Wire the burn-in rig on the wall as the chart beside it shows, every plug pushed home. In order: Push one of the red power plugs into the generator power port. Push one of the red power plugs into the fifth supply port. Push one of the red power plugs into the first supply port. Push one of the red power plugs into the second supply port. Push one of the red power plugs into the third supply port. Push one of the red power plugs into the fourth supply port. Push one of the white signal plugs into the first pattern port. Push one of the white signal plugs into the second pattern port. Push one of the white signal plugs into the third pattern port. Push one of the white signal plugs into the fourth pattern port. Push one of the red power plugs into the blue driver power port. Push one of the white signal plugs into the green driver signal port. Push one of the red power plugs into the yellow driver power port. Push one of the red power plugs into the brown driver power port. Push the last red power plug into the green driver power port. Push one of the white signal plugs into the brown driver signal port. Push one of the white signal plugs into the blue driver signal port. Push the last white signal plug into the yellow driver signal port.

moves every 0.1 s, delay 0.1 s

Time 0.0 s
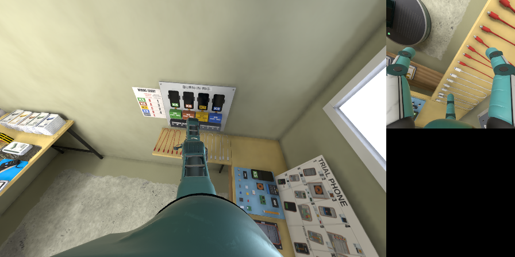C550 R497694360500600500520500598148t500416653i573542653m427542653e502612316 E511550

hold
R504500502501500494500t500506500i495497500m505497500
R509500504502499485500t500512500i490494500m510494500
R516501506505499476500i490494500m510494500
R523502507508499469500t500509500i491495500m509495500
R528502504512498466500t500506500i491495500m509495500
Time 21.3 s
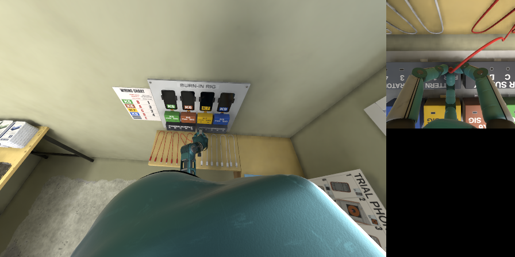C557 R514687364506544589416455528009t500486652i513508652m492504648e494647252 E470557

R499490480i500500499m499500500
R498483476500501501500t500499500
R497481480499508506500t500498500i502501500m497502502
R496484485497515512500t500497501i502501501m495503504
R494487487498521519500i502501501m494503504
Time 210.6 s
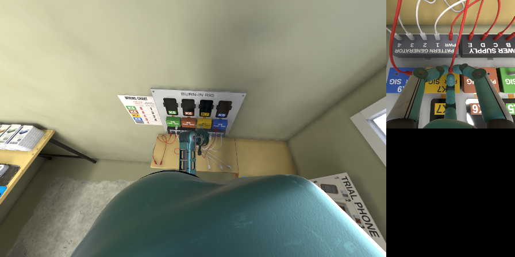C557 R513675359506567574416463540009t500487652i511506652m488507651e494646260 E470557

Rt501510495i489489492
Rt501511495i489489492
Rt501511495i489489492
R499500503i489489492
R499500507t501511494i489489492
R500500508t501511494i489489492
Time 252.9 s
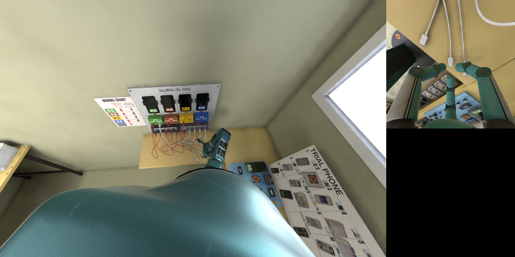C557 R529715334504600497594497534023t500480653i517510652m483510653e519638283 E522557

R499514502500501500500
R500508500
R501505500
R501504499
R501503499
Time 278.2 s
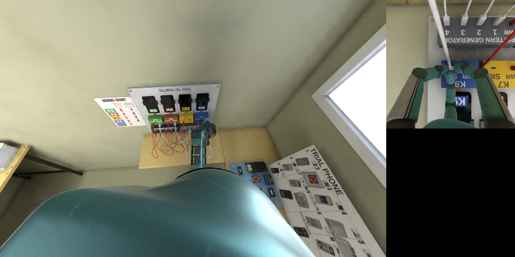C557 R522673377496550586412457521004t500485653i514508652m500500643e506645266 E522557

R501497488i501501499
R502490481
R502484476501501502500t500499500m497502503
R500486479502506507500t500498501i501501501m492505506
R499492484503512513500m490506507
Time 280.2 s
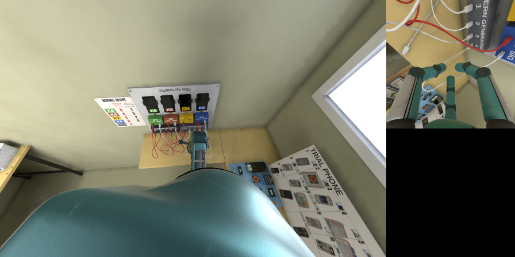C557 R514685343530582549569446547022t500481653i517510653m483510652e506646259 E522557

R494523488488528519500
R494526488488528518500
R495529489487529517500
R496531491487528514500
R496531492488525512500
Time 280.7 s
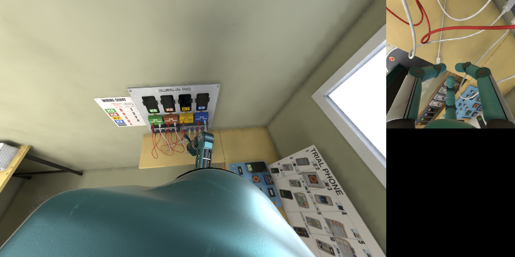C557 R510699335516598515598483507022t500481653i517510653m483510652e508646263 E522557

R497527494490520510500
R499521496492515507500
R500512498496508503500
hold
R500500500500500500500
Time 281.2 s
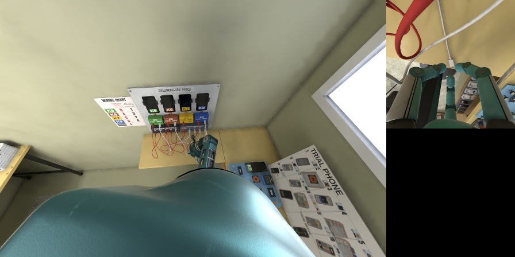C557 R508712332502600495597497476022t500481653i517510653m483510652e509645267 E522557

hold
hold
R501511499500490500500
R503522498500480500500
R502521499500482500500
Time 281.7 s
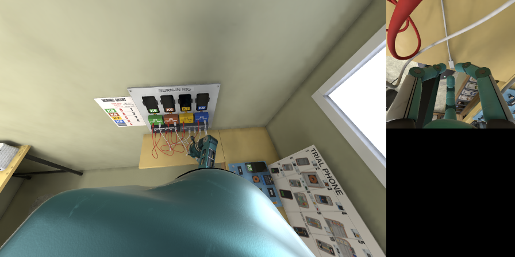C557 R508716331502600495599497486022t500481653i517510653m483510652e510645268 E522557

R501515500500489500500
R500509500
R500505500
R500503499
R501503498
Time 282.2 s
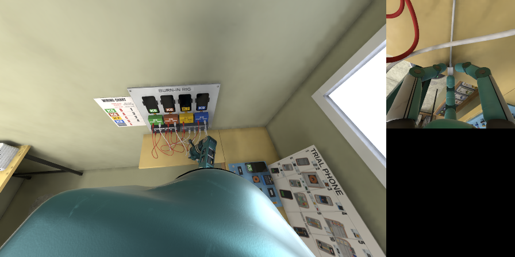C557 R509722331503600495600497500022t500481653i517510653m483510652e511643273 E522557

hold
Rm500500501
hold
hold
hold
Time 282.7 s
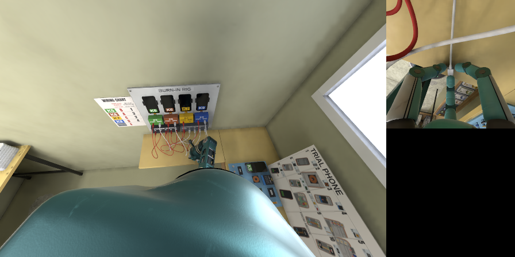C557 R509723331503600495600497500022t500481653i517510653m483510652e511643273 E522557

Rm499500501
R500499500
R500494500
R500485500
R500473501
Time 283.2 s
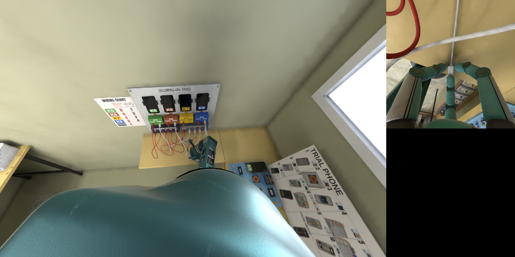C557 R509721330503600495600497500023t500481653i517510653m483510653e511643272 E522557

R499472501
R499486500
R500498500
hold
hold
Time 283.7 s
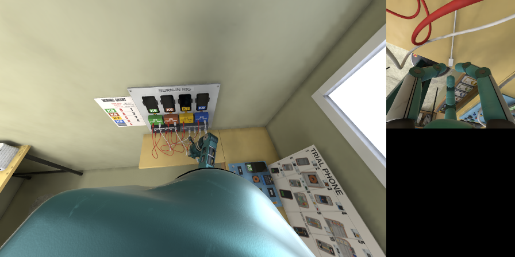C557 R509712331503600495600497500023t500481653i517510653m482510653e510644270 E522557

hold
hold
R500512499500503500500
R501523499500506500500
R501521499500506500500
R500514500501504500500
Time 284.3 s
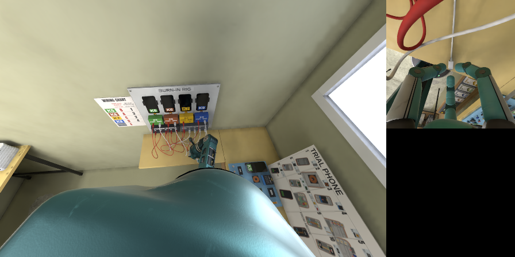C557 R509717331503600495600497495023t500481653i517510653m482510653e511644271 E522557

R500509500
R500505499
R500503500
R501504499
R501503499m501500499
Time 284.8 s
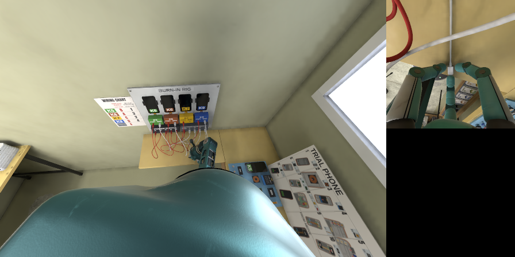C557 R509722331502600495600497492023t500481653i517510653m482510653e511644271 E522557

hold
hold
hold
hold
R500499499502500501500t500501500i498499500
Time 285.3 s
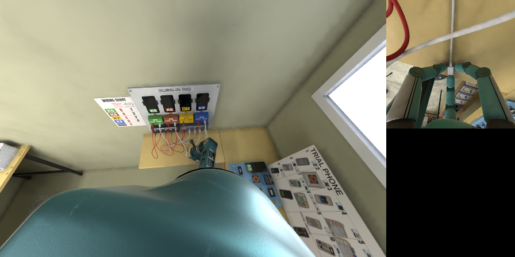C557 R509723330502600495600497492023t500481653i517510653m483510652e511644271 E522557

R500499499503500502500t500505500i495497500m504498500
hold
R500500500501500500500t500505500i495497500m504498500
Rt500505500i495497500m504498500
Rt500501500i499499499m505497500
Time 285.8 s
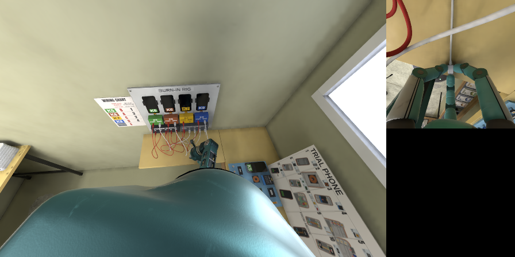C557 R509723330501600498600499492015t500485653i513508653m485509653e511644269 E522557

Rt500497499i502501498m500500499
R500500500t500493499i505503498m497501499
R500499500t500493499i506503499
Rt500497500i504502500
Ri501501501
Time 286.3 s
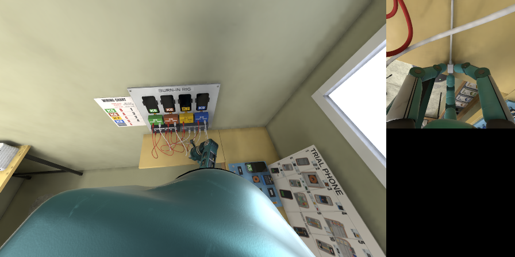C557 R509722330501600499600499492021t500480652i516509652m484509652e511644268 E522557

hold
Rt500501500
hold
hold
R500494500
R500487500
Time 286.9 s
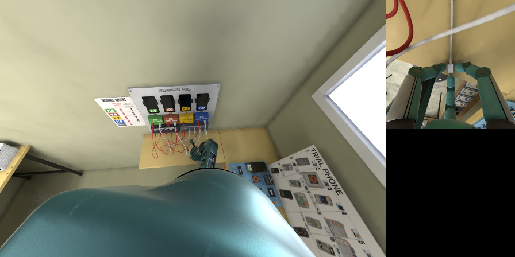C557 R509722330501600499600499492023t500481652i517510653m483510652e511644268 E522557

R500477501498500499500
R499472502497500499500
R499483503497500499500
hold
R500501500
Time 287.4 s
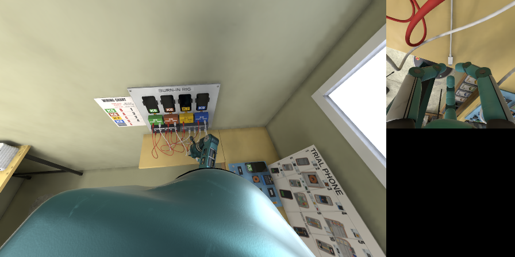C557 R509712331502600495600497492023t500481652i517510653m483510652e510644268 E522557

hold
hold
hold
R499512503
R497524505500501500500
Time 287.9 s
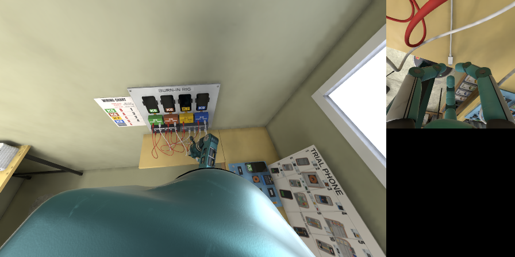C557 R509712331502600495600497492023t500481652i517510653m483510652e510644269 E522557

R498522504
R500514502
R500508500
R500505500
R500504499
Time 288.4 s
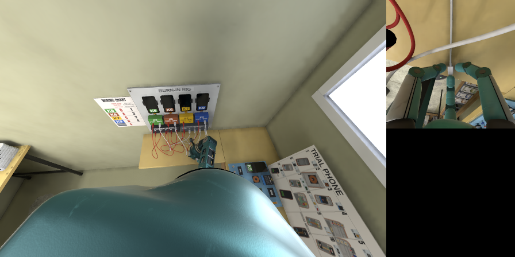C557 R508722332502600494600497491023t500481652i517510653m483510652e511643272 E522557

R501504498
hold
hold
hold
Rm500500501
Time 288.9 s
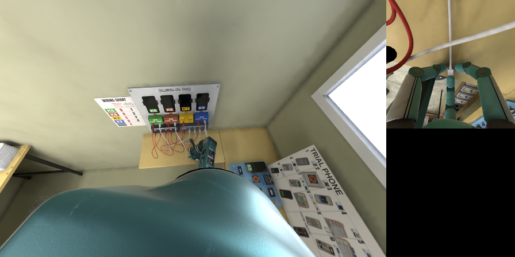C557 R509723332502600495600497491023t500481652i517510653m483510652e511643272 E522557

hold
hold
Rm500500501
Rt500504500i495497500m499500501
Rt500505500
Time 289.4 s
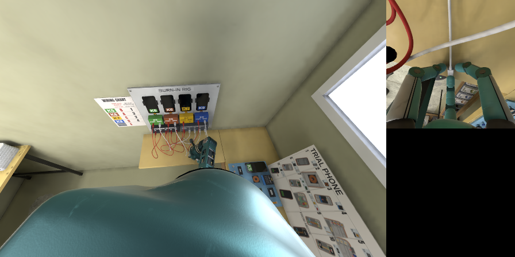C557 R509723332502600495600497491023t500481652i517510653m483510652e511643272 E522557

Rt500505500i495497499m499500500
Rt500505500i495497499
Rt500502499i496498498m503498499
R500502500t500504498i493496497m506496498
hold
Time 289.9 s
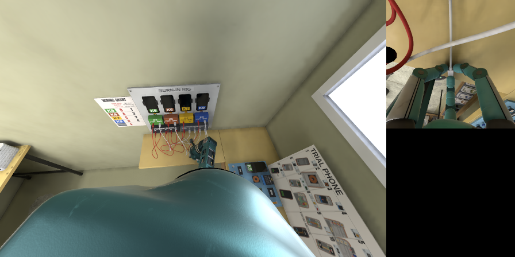C557 R509723332502600495600497491017t500485653i513508653m483510652e511643272 E522557

Rt500504498i494497497
hold
hold
R500498501t500505497i493496496m507496497
R500493500
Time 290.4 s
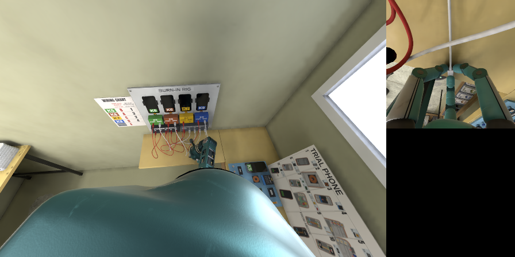C557 R509723332502600495600497491016t500485652i513507653m484509652e511643272 E522557

R500488500t500506497i491495496
R500482500501499500500t500507497i490495495m506496497
R499478501504492497500t500508497i489494495m507496497
R497475503507483494500t500509496i488494493m508495496
R496471506510475491500t500510496i487493493m509494496
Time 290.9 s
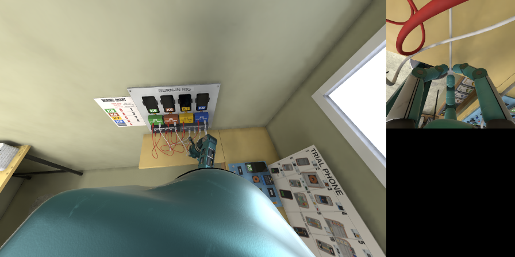C557 R508714332506600500600494499014t500485652i512507653m485508651e510644269 E522557

R495468509511470488500t500510495i486492492m510494495
R494470511512469485500t500511494m511493494
R493475512512469484500t500512494i484491490m514492492
R493479513511469483500i483490490
R494482513511469483500t500510496i486492492m511493494
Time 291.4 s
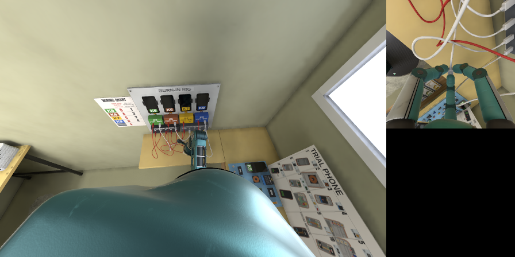C557 R506698338523593530580465548013t500486652i512507652m486508651e506645264 E522557

R494485512510469482500
R494487512509469481500
R494488512508469481500t500510495
R495489512507469481500
R495488513505469480500
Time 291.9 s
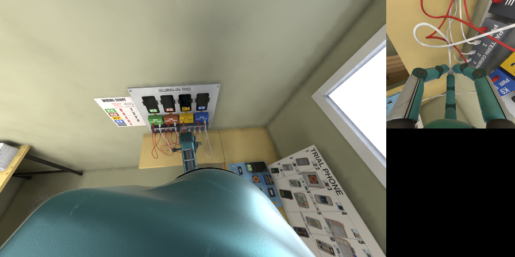C557 R503690346526576560524435572013t500486652i512507652m486508652e503646261 E522557

R494487514504469480500
R494487515503469480500
R495487517502470479500
R495486521501470479500t500512494i484491491m513492492
R495486524499470479500t500513493i483490489m515491491
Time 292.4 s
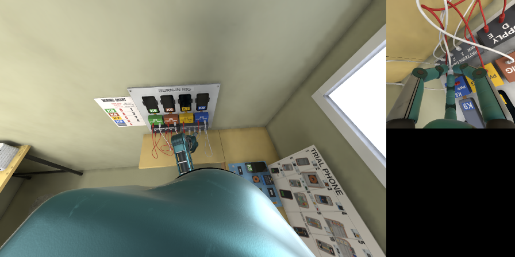C557 R500682355512564576456435562013t500486652i512507652m486508652e502646260 E522557

R495487527499471480500t500515492i481489488m517490489
R496488529499474482500
R497491526500479485500
R498494520500484488500
R499497511500491493500
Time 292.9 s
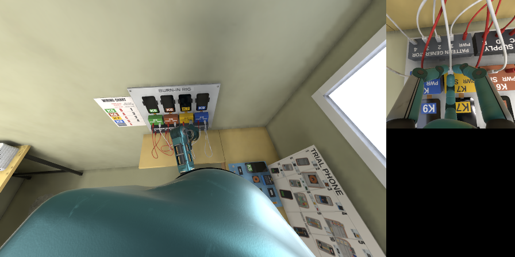C557 R497676370496564576414458531012t500486652i512507652m487508652e500645268 E522557

Rt500510495i487492492m511494493
hold
hold
Rm511494494
hold
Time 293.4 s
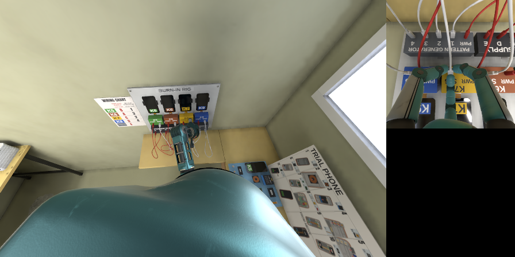C557 R497675372495565576411462526013t500486652i512507652m486508651e500644270 E522557

R500501502
R500503504500499500500
R500502505
R500501504
R499500503
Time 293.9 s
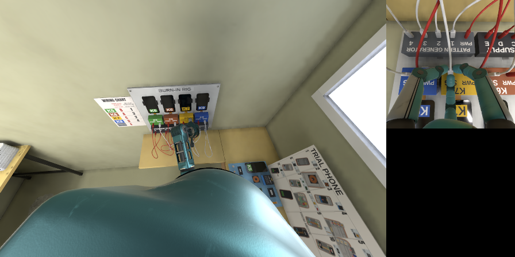C557 R497676373494565576411462526013t500486652i512507652m486508652e500644270 E522557

R499500502
R499500502
R499500503t500511495i485491492m512493493
Rt500513493i483490490m514492491
R500500502t500515492i481489488m516491490
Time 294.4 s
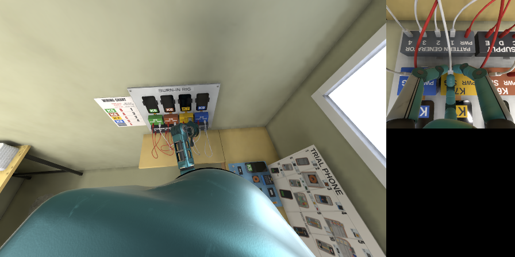C557 R497676374494565576411462526012t500486652i512507652m487508651e499644272 E522557

hold
hold
R500498501t500513493i483490489m514492491
R500497501501500500500t500511495i485491492m512493493
R500496501504500500500t500510495i487492493m510494494
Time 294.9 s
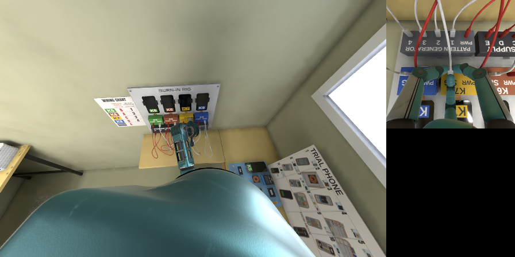C557 R497676374494565576411462526012t500486652i512507652m487508651e499644272 E522557

R500495500508500501500t500509496i489493494m509495495
R500495500512500501500t500508496i489493494m508496495
R500497499513500501500t500507497i490494495m503498499
R500498501509500501500
Ri491494495m498501501
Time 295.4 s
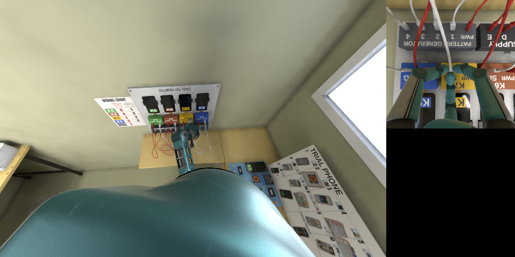C557 R497674374494552585412457519007t500486652i512507652m494503647e501645265 E522557

Rt500506497i492495496m498501501
R500500501t500507497i491494495m499501500
hold
R500500502t500514493i483490490m508495495
R500500503500502500500t500521488i475485482m517490488
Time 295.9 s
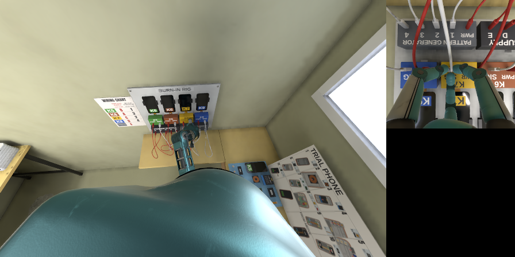C557 R497674374493550586412457518007t500486652i511507652m493504648e501646264 E522557

R500500503t500522487i473484480m517490487
R500500503m514492489
R500500504i473484480
R500500505m513493490
R500500507i473484480m512493491
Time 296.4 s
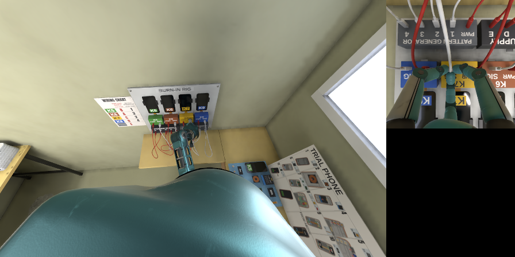C557 R497673375495550586412457520003t500487652i511506652m497501645e501645265 E522557

R499500509
R499501511
R499501513
R499501513
Ri473483480m510494493
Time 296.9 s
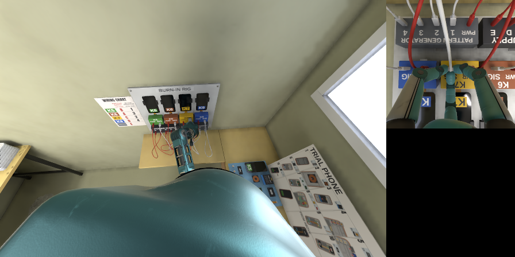C557 R497673377495551586412457520002t500487652i511506652m499501644e500645268 E522557

Ri473483480
Ri474483480
Ri474482480m509495494
R499500510i474482480
R499500511501501500500t501522486i474482479
R499501511501502500500t501522486i474482479
R498502512t500522487m511494491
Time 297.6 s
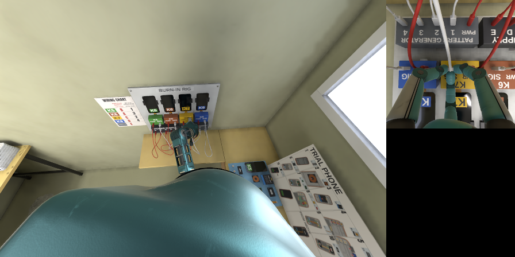C557 R497673378496551586412457521002t500486651i511506652m499501644e500645269 E522557

hold
hold
hold
hold
R499501510
R499501505
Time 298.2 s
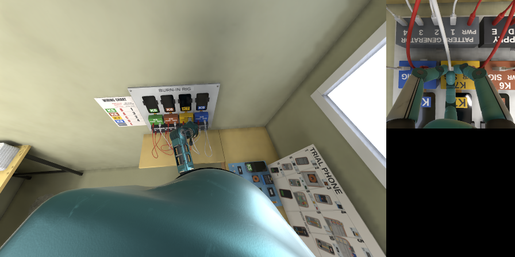C557 R497673378497551586412457522001t500486651i511506652m500500643e500645270 E522557

R500500501
R500500499
R500500498
hold
Rt500516492i478488486m505497498
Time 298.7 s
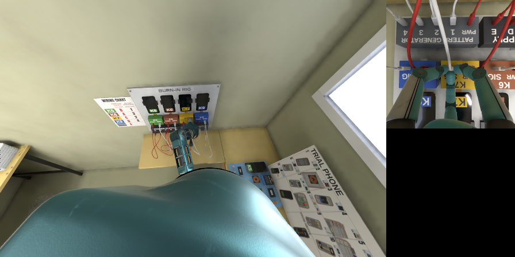C557 R497673376496550586412457521002t500486651i511506652m500500643e500645266 E522557

Rt500515492i480488487m503498498
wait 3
R500500498
hold
Rt500517491i478487485m505497497
Rt500516492i480488487m504498498
Rt500518490i477487484m506496496
Rt500520488i475485481m508495493
Rt500511495i486492492m504497497
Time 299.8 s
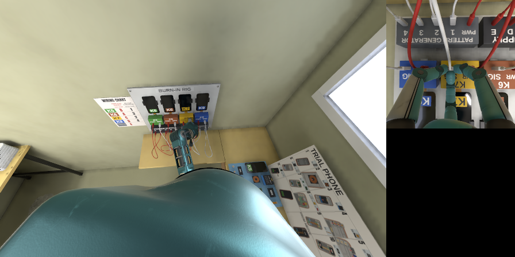C557 R497673375497550587412457521002t500486652i511507652m500500644e500645266 E522557

R500500499t500499500i500500501m499500500
Ri501500500
Rt500498500i501501500m498501501
R500500497t500499500i501501499m497502501
R501499492t500498499i502501499
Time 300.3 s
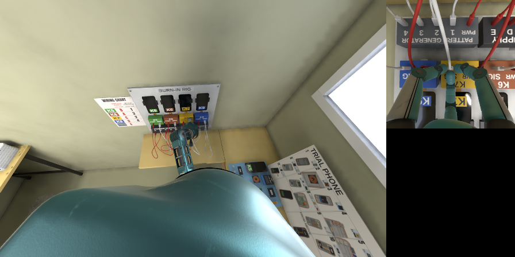C557 R497673375497550586412457521006t500483653i513508653m499501644e500645266 E522557

R501493484t500493499i507504499m490506504
R501485478m487507506
R500482475t500496500i505503500m487508506
R496481474t500499501m490506505
R486481473500500499500
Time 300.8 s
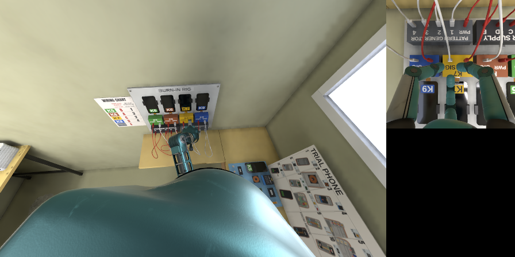C557 R497667365497550586412457522026t500477652i520511652m485509650e502646259 E522557

R473482470498500499500
R464484471496499500500m498501501
R460487476496498500500
R463491481496498500500
R470493485496499501500
